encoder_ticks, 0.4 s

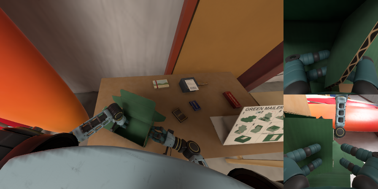R joints -40 16 -12 113 107 -60 -113, 238 -9 159, 24 97 2, 0 -2 100, 38, tips 18 -27 112, 19 27 111, -19 27 112, -19 -27 112. L joints -9 33 -33 112 23 -88 -64, 289 195 -6, -5 1 -100, 23 97 0, 0, tips 19 6 107, 19 -8 107, -19 -5 105, -19 10 107. Torso joints 775. Base. Head 10 57. Camera 119 12 701, 54 9 -84, 17 -98 0
1592,2233,1912,3336,3271,1361,763,38,18,-27,112,19,27,111,-19,27,112,-19,-27,112,1949,2424,1675,3322,2310,1047,1316,0,19,6,107,19,-8,107,-19,-5,105,-19,10,107,775,0,0,2048,2162,2697

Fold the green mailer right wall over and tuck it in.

1633,2222,1884,3247,3204,1398,750,38,19,-27,112,19,28,111,-19,27,112,-19,-27,111,1950,2422,1675,3314,2313,1051,1313,0,19,2,105,19,1,99,-19,-1,102,-19,9,109,774,0,0,2048,2162,2697
